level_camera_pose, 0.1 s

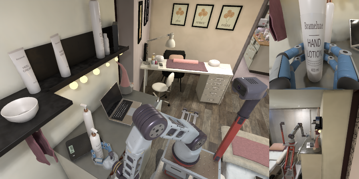R -215 777 491, -79 0 61, 61 0 79, 43, tips 19 -29 146, 18 30 146, -18 30 146, -18 -29 146. Base. Camera 1989, 1 57 82, 100 -1 0
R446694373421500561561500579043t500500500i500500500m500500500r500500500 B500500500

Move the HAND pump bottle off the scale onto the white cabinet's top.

R446695373421500561561500579029t500504500i500494499m500494499r500506499
